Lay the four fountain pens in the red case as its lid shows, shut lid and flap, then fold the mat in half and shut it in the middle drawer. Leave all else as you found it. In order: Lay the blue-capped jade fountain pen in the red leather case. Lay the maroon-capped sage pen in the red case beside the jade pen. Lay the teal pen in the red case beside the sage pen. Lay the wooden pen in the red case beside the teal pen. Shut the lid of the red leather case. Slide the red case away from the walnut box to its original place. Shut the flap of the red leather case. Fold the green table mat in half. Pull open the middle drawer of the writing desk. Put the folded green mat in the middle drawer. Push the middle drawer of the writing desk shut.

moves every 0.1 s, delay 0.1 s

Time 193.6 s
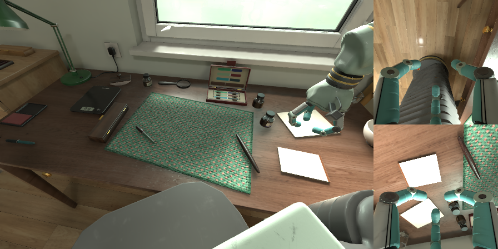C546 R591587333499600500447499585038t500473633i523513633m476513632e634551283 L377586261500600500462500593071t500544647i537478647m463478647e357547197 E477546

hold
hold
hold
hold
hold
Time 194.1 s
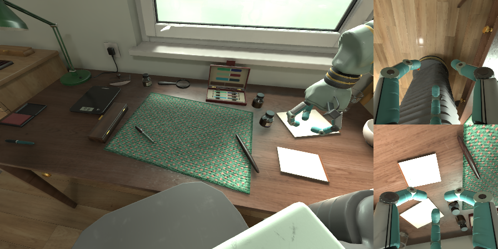C546 R591587333500600500447500585038t500473633i523513633m476513632e635551283 L377587261500600500462500593071t500544647i537478647m463478647e358547197 E477546

hold
hold
R511500493500503500500
R525502485500507500500
R544505474500512500500
R557506466500516500500
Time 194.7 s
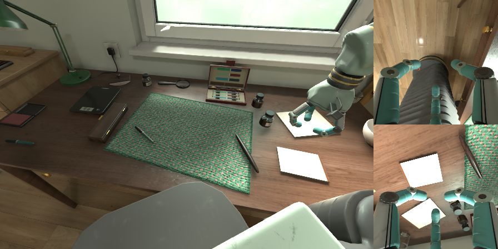C546 R595587331500600500450500587038t500473633i523513633m476513632e637552277 L377587261500600500462500593071t500544647i537478647m463478647e358547197 E477546

R565508461500518500500
R568508459500519500500e507506429
R570508458500519499500e503505432
R570508458500519499500e499504436
R570510458500520499500e496503442
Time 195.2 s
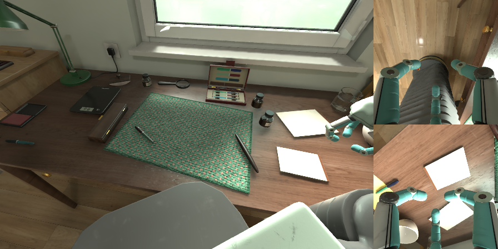C546 R620591317499600500472499596038t500473633i523513633m476513632e639554250 L377587262500600500462500593071t500544647i537478647m463478647e357547197 E477546

R569512457500520500500e494502449
R567520457500521500500e492509453
R563528458500521499500e491514458
R554539460500521499500e490523464
R545547463499519499500e490528471
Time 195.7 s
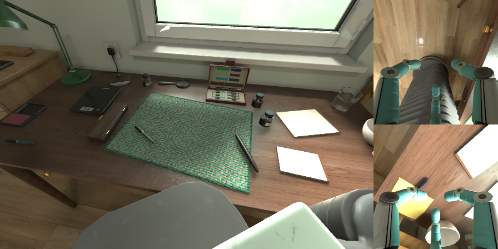C546 R646598301499600501500499600038t500473633i523513633m476513632e636558232 L377587262500600500462500593071t500544647i537478647m463478647e357547198 E477546

R533544470499516499500
R522536477500512499500
R512522486
R506512492500504500500
hold
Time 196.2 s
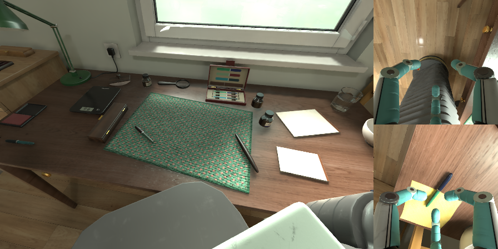C546 R657613291500600500518500598038t500473633i523513633m476513632e633566226 L377587262500600500462500593071t500544647i537478647m463478647e357547198 E477546

hold
hold
hold
R502510506500501499500t500505500i496498500m504498500
R503521511500503499500
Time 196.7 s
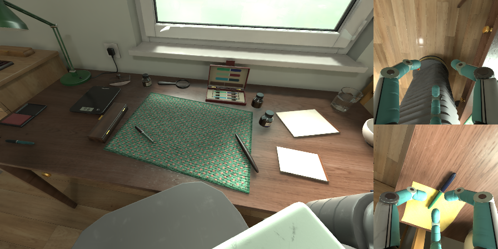C546 R657614290500600500519500598036t500474633i523513633m477513632e633566226 L377587262500600500462500593071t500544647i537478647m463478647e357547198 E477546

R503529513t500502500i499499500m502499500e501513511
R502529510500503500500t500503498i495497497m505497497e500512508
R501521505t500501500i499499500m501499500e499508503
Rt500502499i495497498m505497498
R500503500501500500500t500500501i501501502m499501502
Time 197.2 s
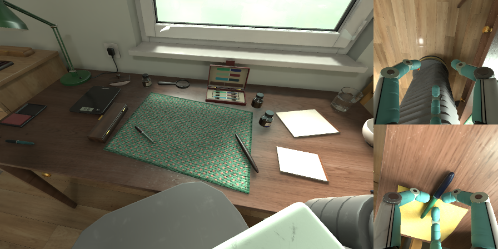C546 R658624294500600500523500597026t500478632i518510631m482510631e633571229 L377587262500600500462500593071t500544647i537478647m463478647e357547198 E477546

Ri501501501
hold
hold
Rt500505500i496497500m504497500
hold
Rt500505500m504497500
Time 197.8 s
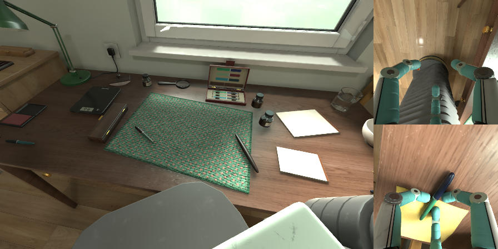C546 R658624294500600500522500597021t500482633i516509633m483509633e633571229 L377587262500600500462500593071t500544647i537478647m463478647e357547198 E477546

Rt500504500i496498500m505498500
Rt500504500i496498500m505498500
Rt500498500i500501500m505497500
Ri501500499m505497499
R500500499m505496499
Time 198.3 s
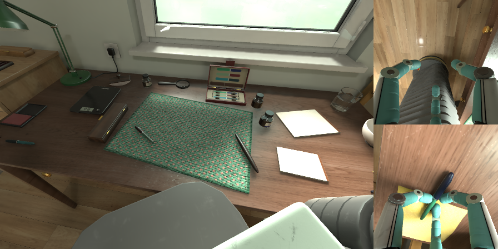C546 R658624294500600500522500597015t500482633i514509633m489507633e633571229 L377587262500600500462500593071t500544647i537478647m463478647e357547198 E477546

Rt500501499i500499499m501499499
Rt500504499i497498499m502498498
Rt500505498i495497498m503498497
hold
R500495499t500504498m504497497
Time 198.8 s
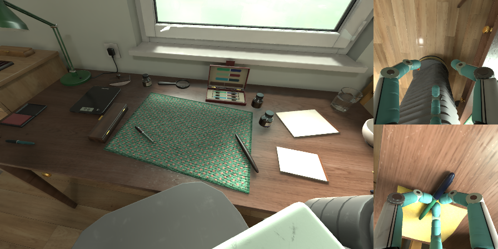C546 R658625294500600500522500597011t500483632i512507631m492506632e633571229 L377587262500600500462500593071t500544647i537478647m463478647e357547198 E477546

R500487499i497498498
R498477500
R496470500
R494468501
R492470501
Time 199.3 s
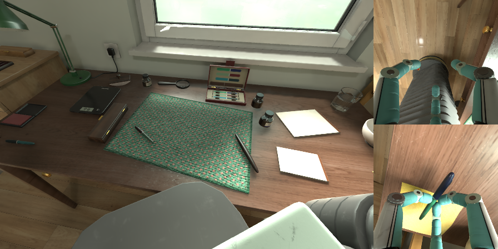C546 R657617294500600500523500597009t500484633i511507631m493506631e634566229 L377587262500600500462500593071t500544647i537478647m463478647e357547198 E477546

R492476501
R494484500
hold
R499496499
hold
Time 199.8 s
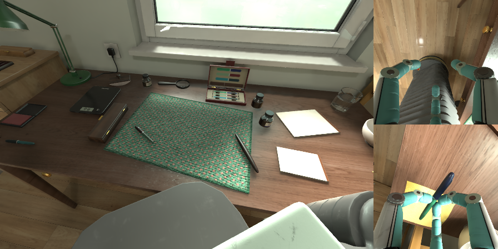C546 R655611295500600500522500597009t500484633i511507631m493506631e634563229 L377587262500600500462500593071t500544647i537478647m463478647e357547198 E477546

hold
R495487504501492500500
R489474511502483499500
R477461522504470498500
R467456533505461498500e507476520
R456463544506454497500e508482530
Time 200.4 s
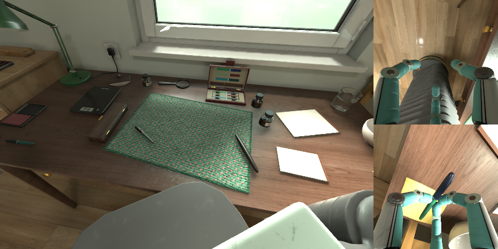C546 R651603299501600503503497600009t500484633i511507631m493506631e636557231 L377587262500600500462500593071t500544647i537478647m463478647e357547198 E477546

R449474552505452496500e508489539
R445485556505452495500e508494545
R443492559505452495500e507497551
R442497559506453494500e504499555
R441499560506453494500e501499561
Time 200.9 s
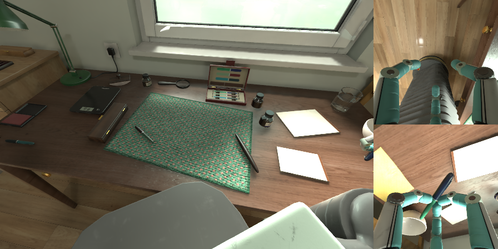C546 R632595320503599511442493581008t500484632i510507631m494506631e639553249 L377586262500600500462500593071t500544647i537478647m463478647e357547198 E477546

R440499560506454492500e498496564
R440499560505454492500e494495567
R441499560505454491500e490494569
R441499560505454490500
R441499560505455489500
